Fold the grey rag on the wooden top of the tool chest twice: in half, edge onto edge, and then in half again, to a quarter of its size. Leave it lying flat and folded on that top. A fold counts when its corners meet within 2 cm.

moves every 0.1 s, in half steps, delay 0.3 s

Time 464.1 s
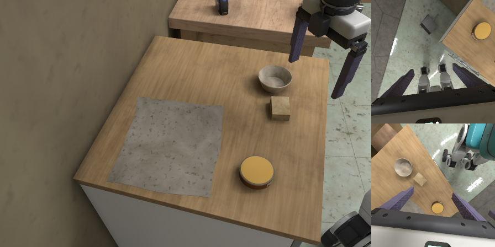C551 R565634387500600500547500412128e601581452 L589642308500600500453500588128e634581249

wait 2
R496500502497506501500
R490500506497514501500
R483500509495520501500
R479502511492528502500
R476504513488536500500
R467504516487544499500
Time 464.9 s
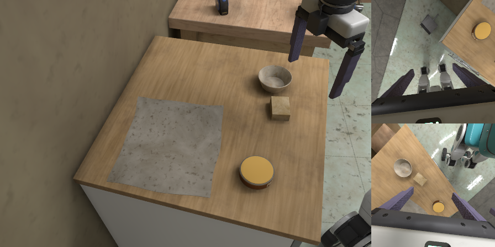C551 R563634388500600498541499409128e601583453 L589642308500600500453500588128e634581249

R464508518487552499500
R460512520485558498500
R458516519482562494500
R454522519480564490500
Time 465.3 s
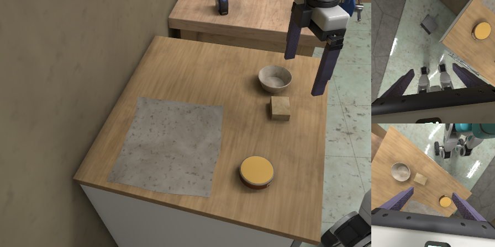C551 R557635391498599489512489401128e601590457 L589642308500600500453500588128e634581249

R451528515482568487500
R450534510482572483500e484558504
R450540503482572480500e477568500
R449544493483572478500e473564491
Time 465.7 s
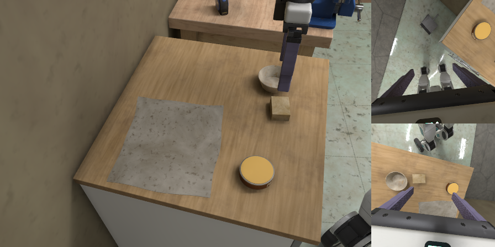C551 R547639395495597476464476410128e600603460 L589642308500600500453500588128e634581249

R448548485485572475500e470562484
R450550475488570474500e461560475 Le502498501
R451550464491568472500e456550469
R451546453494566471500e452544460
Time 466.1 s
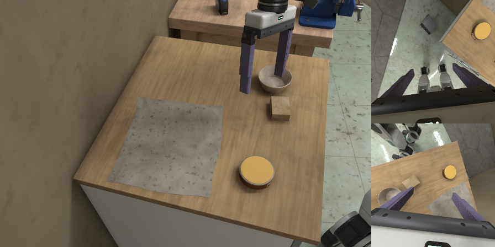C551 R536648395495594466418477447128e593617458 L589642308500600500453500588128e634581249

R454544445496564472500e450536454
R457540439499562474500e451528450
R457532435503560476500e449518444
R459526432505556480500e450508440
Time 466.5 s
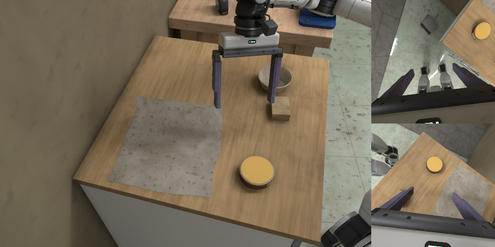C551 R525659386498592462400496497128e583628449 L589642308500600500453500588128e634581249

R462518431507554484500e454500440
R465510433510552487500e457490439
R465504437512550491500e463486441
R466498443512548495500e464480439
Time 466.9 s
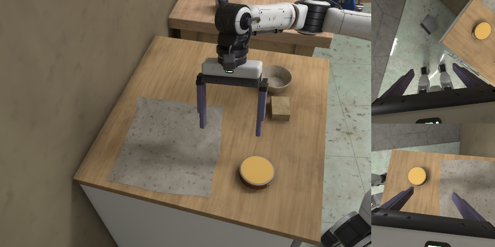C551 R517665373499593464407512535128e574630439 L589642308500600500453500588128e634581249

R469492447512544500500e471480443
R472486453510540503500e475476448
R473482459509538505500e481474454
R475480467509534508500e486470461
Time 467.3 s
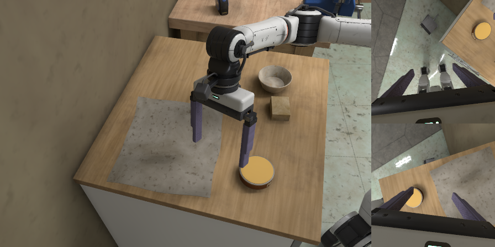C551 R509666358494597476432514572128e563626422 L589642308500600500453500588128e634581249

R477480472507530509500e486470464
R481482477505526508500e491478469
R485482482505520508500e492484474
R489486487503516507500e497486482
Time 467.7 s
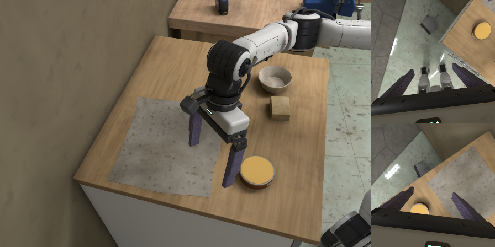C551 R503662349484598486454505588128e560620412 L589642308500600500453500588128e634581249

R491490492502510504500e498488487
R496496495501504503500
R498498499
hold
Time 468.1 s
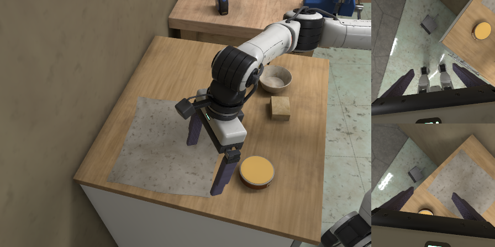C551 R500659346478597492467500595128e559616407 L589642308500600500453500588128e634581249

hold
hold
R498522499500516500460
R498544499500532500460
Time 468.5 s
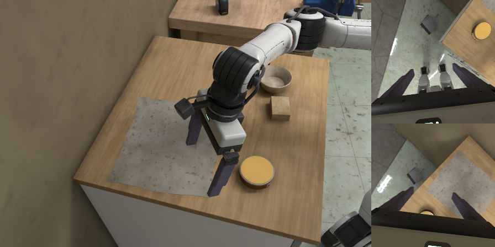C551 R499659345477597492468500595128e559616407 L589642308500600500453500588128e634581249

R498552496500536500460
R497552498500536500500
R498552499500538500500
R500550500500536500460
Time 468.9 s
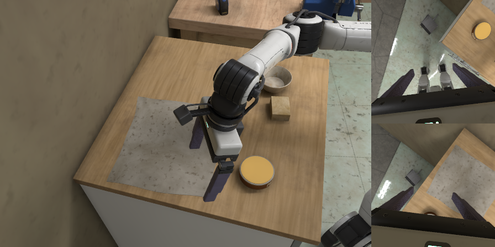C551 R499666345476597497487500599128e558619406 L589642308500600500453500588128e634581249

R501546503500532500460
R501538503500526500460
R500522500500514500460
R500508500500502500460
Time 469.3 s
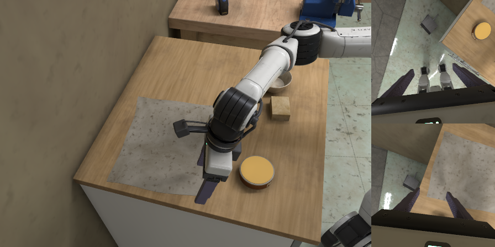C551 R499677345476597504514500599088e558624403 L589642308500600500453500588128e634581249

R499500502500500500474
hold
hold
hold
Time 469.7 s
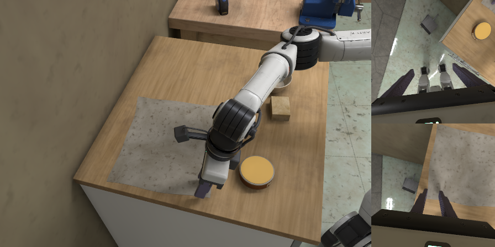C551 R499680345477597505520500598030e558625402 L589642308500600500453500588128e634581249

R500502500
R500506500
R500510500
R500512500
R500512500
R500512500
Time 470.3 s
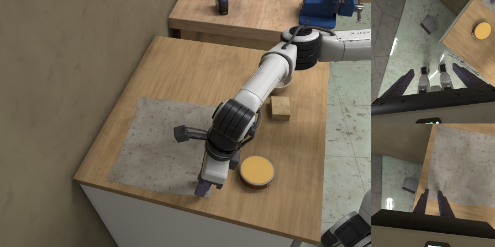C551 R499681345477597505520500598030e558625402 L589642308500600500453500588128e634581249

R500512500
R500518500
R500502500
hold
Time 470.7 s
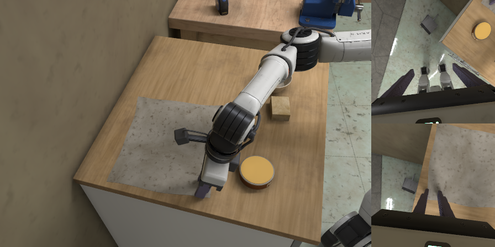C551 R499683345476597505521500598030e558626403 L589642308500600500453500588128e634581249

hold
hold
R500502500
hold
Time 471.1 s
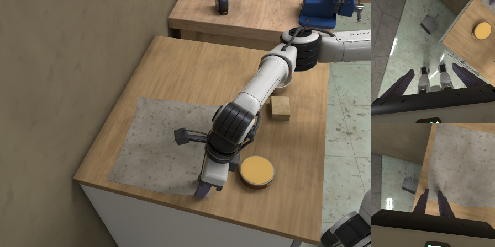C551 R499683345477597505520500598030e558626402 L589642308500600500453500588128e634581249

R500502500500500500490
R501506503
R502510504500500500490
R501510505
R501510505500500500490
R502510508501500498490
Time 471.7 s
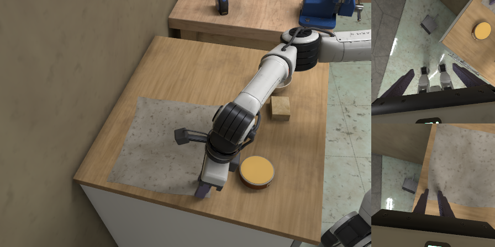C551 R499683346476597505520500598029e558626403 L589642308500600500453500588128e634581249

R503510511501500498495
R502510513501500498495
R502510513
R501510510
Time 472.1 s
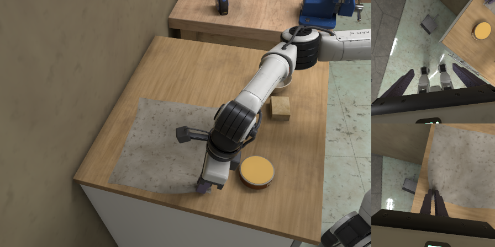C551 R499683347476597504520500598003e559626405 L589642308500600500453500588128e634581249

R502506508
R501500510
R499490509
R500478507
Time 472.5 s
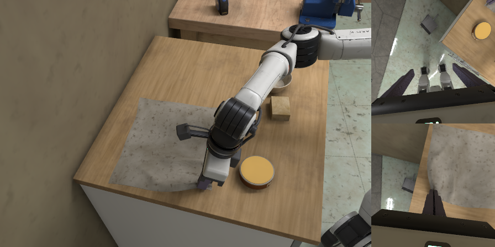C551 R499683348476597504520501598003e559626406 L589642308500600500453500588128e634581249

R501472505
hold
hold
R500500500
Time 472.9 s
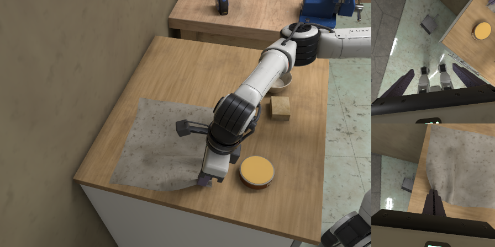C551 R500680350477597505520500598002e559625407 L589642308500600500453500588128e634581249

hold
R500498500
R502482508
R504462516
R509446528500498500500
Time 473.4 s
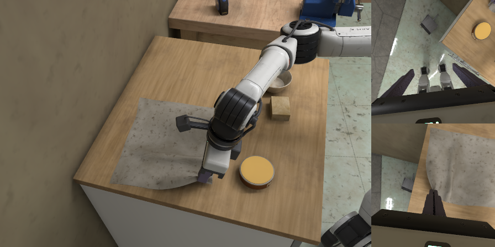C551 R500678350477597505520500598002e559624407 L589642308500600500453500588128e634581249

R512438539500496500500
R514438555501496498500
R518444564499494497500
R519456574499494497500
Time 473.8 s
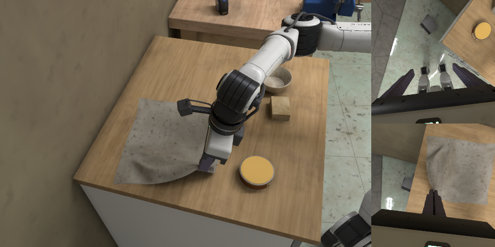C551 R501667356476597504519500598002e560620412 L589642308500600500453500588128e634581249

R521470582501494498500
R522490585501494498500
R521508587499494497500
R519526581499494497500
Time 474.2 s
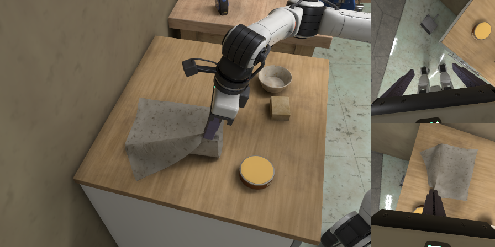C551 R506657372477597503514500599002e565617426 L589642308500600500453500588128e634581249

R518542576501494498500
R516556567502494497500
R512566558499494497500
R508566545
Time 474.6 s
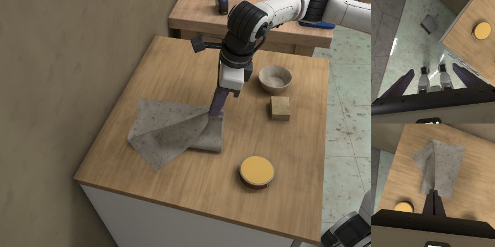C551 R510662390478597502510500600002e574619441 L589642308500600500453500588128e634581249

R506558534501498498500
R504546521
R503536514
R502520508
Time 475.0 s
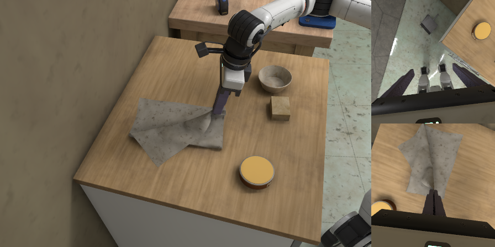C551 R512676401479598501506500600002e582621449 L589642308500600500453500588128e634581249

R501506503
hold
hold
R500500500500500500528
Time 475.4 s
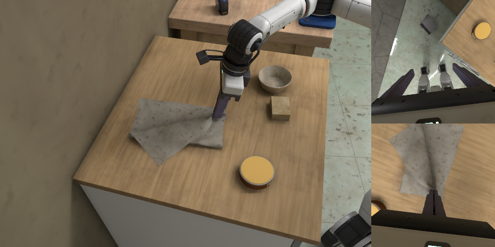C551 R512681403479598502506500600002e583621450 L589642308500600500453500588128e634581249

hold
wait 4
R500498504500500500495
R502494515
R505492526
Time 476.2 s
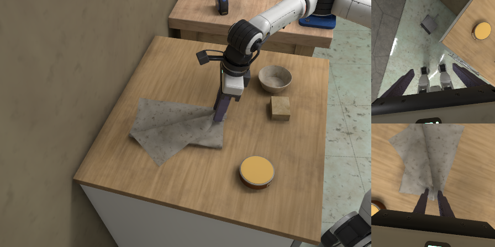C551 R512681403479598502506500600030e583621450 L589642308500600500453500588128e634581249

R507496532
R507504532
R508510530
R505504524500500500505
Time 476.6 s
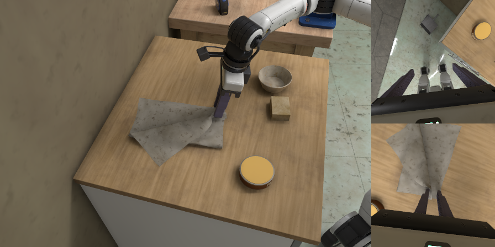C551 R513680407479598502506500600025e586620453 L589642308500600500453500588128e634581249

R501480510
R491458495499496502500
R476448479499484506500
R459452467497474510500
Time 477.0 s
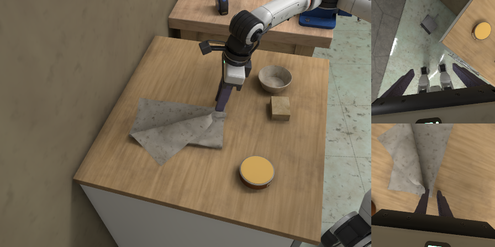C551 R514680413479598501506500600025e589619455 L589642308500600500453500588128e634581249

R447464457497468510500
R441478451497466512500
R440488448497466512500e466500471
R439492450496466514500
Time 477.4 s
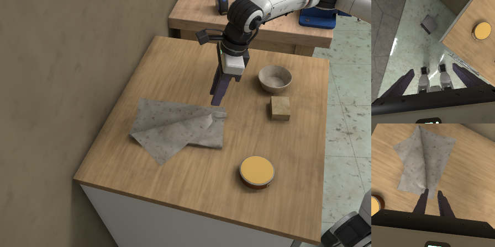C551 R508670407475597496492502600030e584620451 L589642308500600500453500588128e634581249

R437496449495466513500
R439500450496466511500
R439504450496466514500
R444510453496468514500
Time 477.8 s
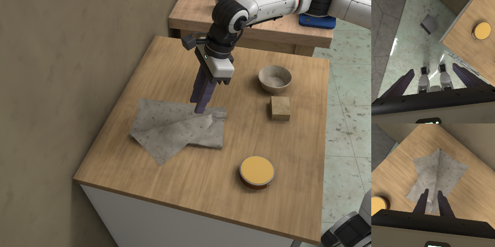C551 R494667396468594486466502594030e576621444 L589642308500600500453500588128e634581249

R455516462497474512500
R467516473498480508500
R484510488
R497502498499498502500
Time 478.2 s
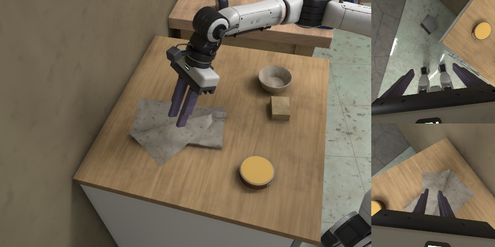C551 R482669385465590475443501582030e570623435 L589642308500600500453500588128e634581249

hold
hold
R493506484499498502500
R485514470499494502500
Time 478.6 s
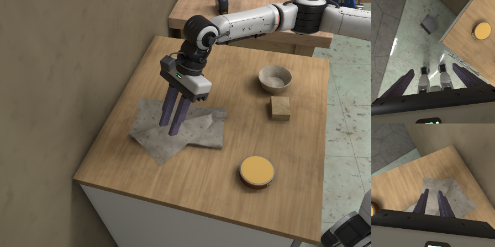C551 R479671383465589472438500578030e569623433 L589642308500600500453500588128e634581249

R480520463500492500500
R480522460500492500500
R481524461499492502500
R482528464499492502500
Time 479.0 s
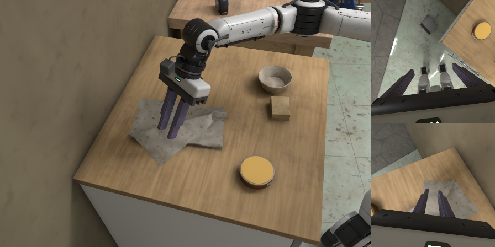C551 R476673378465589470436500576030e567625429 L589642308500600500453500588128e634581249

R486528473499494502500
R489526479501496503500
R493524489
R497518493500500500490
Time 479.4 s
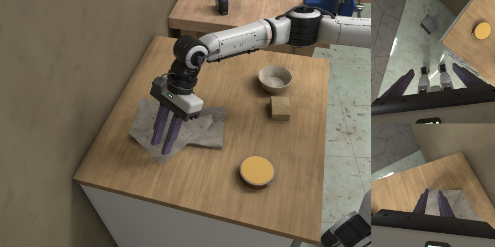C551 R472678370467588467431501572030e563627421 L589642308500600500453500588128e634581249

R498510499
R499510502500500500490
R497510505501500498490
R496510507501500498490
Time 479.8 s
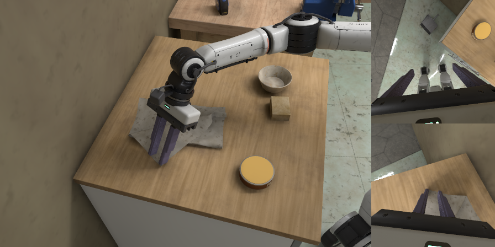C551 R471682368466588467430500571030e563628419 L589642308500600500453500588128e634581249

R495510509501500498494
R494510510503500499495
R494510510
R494510510
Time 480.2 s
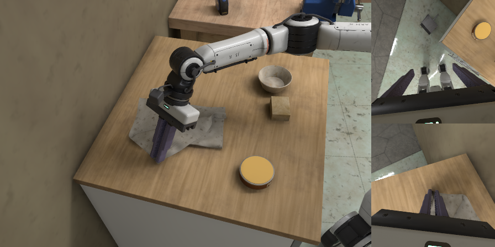C551 R470682368466588466430500571003e562628419 L589642308500600500453500588128e634581249

R495510509
R496508507
R496502507
R495492509500502500500
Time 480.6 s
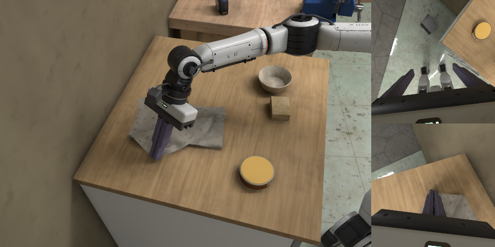C551 R469682369466588467430500571003e562628418 L589642308500600500453500588128e634581249

R495478509
R496468507500500500500
R496478502
R498494499
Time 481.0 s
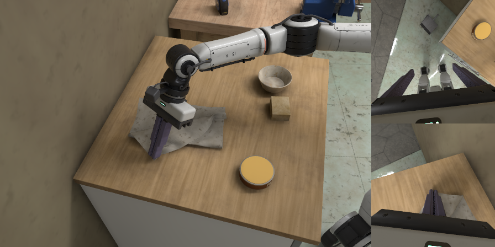C551 R468681371466588467430500572003e562627417 L589642308500600500453500588128e634581249

hold
hold
R498476511500506500500
R495454520499514502500
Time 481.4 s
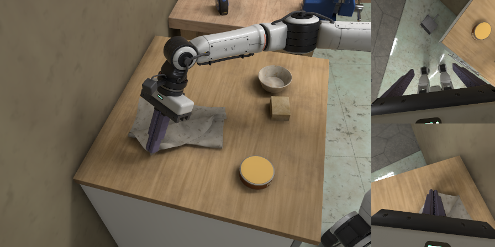C551 R468677371467588467430500571003e561625417 L589642308500600500453500588128e634581249

R492444530499524502500
R489444538501534503500
R488448548500538504500
R486456555498536503500
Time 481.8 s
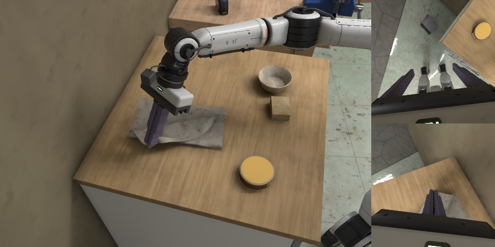C551 R467669375463588470438500578003e562622419 L589642308500600500453500588128e634581249

R485468561499536502500
R483478564501536503500
R481494568500536504500
R481510568500538504500
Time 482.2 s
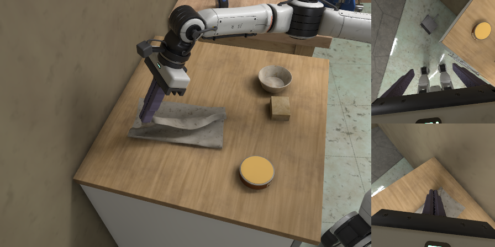C551 R464659387454587482463499593003e564618424 L589642308500600500453500588128e634581249

R483526564500538504500
R486536559498536503500
R488546551498536503500
R490552545501536503500
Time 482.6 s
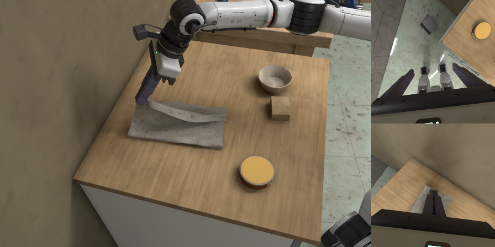C551 R460661402448585496490499600003e565619426 L589642308500600500453500588128e634581249

R490558536501528503500
R493558528501518503500
R495548520500510500500
R497536512500504500500
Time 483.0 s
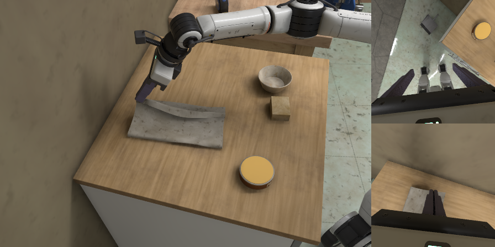C551 R457672412447584509516500599003e565623426 L589642308500600500453500588128e634581249

R498520503
hold
hold
hold
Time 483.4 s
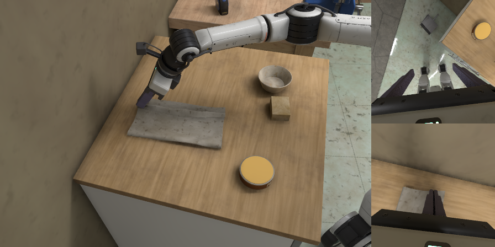C551 R456680415447584511520500598003e565626426 L589642308500600500453500588128e634581249

hold
R500500500500500500527
hold
hold
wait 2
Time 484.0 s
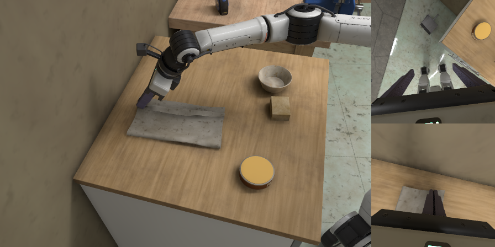C551 R456680415447584511520500598003e565626426 L589642308500600500453500588128e634581249

hold
R499498502500500500495
R503496507
R511492513
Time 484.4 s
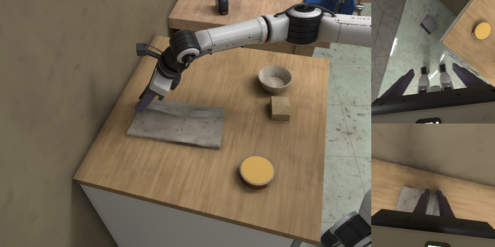C551 R456680415447584511520500598030e565626426 L589642308500600500453500588128e634581249

R514494520
R513496522
R513502522
R515506523
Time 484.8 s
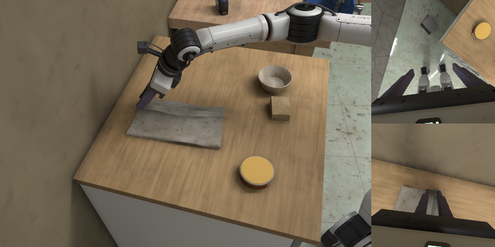C551 R458679417447584511520500598025e567625429 L589642308500600500453500588128e634581249

R514508520
R512510519500500500521
R510494511500498500500
R508472502501496498500
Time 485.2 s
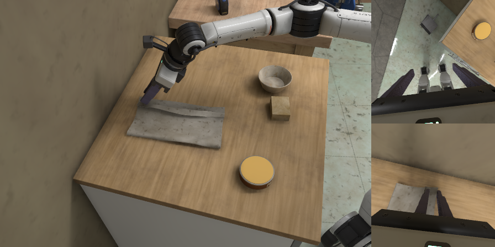C551 R461680422447584511520500598025e570625434 L589642308500600500453500588128e634581249

R516460493502488492500
R527462486505478487500
R537468480506472485500
R544476477507470484500
